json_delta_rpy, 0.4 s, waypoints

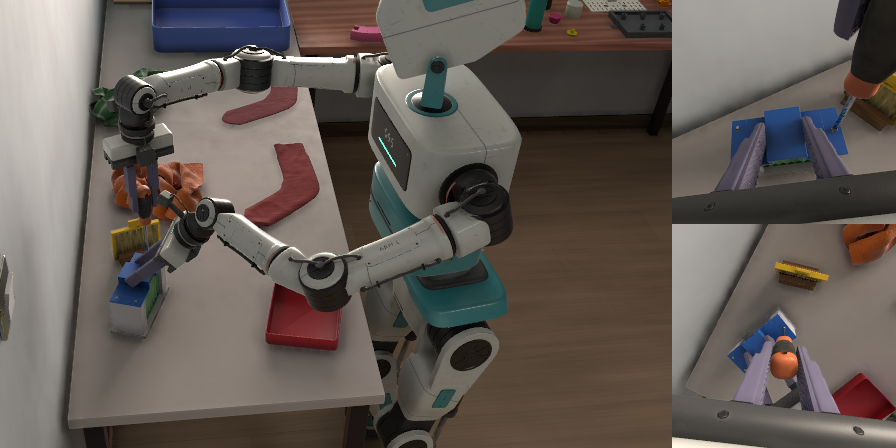R 615 -151 252, 0 0 -100, -96 -26 0, 31. L 645 -90 118, 60 -30 -74, -45 -89 0, 48. Base. Camera 732 1296 1403, -27 -72 -64, -95 30 7

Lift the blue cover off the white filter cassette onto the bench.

{"right": {"position": {"x": 1.9, "y": -0.6, "z": -2.0}, "rotation": {"roll": -0.2, "pitch": 0.1, "yaw": 47.6}, "grip": 0.00}, "left": {"position": {"x": 0.2, "y": -0.5, "z": 0.0}, "rotation": {"roll": 0.1, "pitch": 0.1, "yaw": 0.2}, "grip": 0.32}, "base": {"forward": -0.3, "left": -0.2, "turn_left": 0.0}}
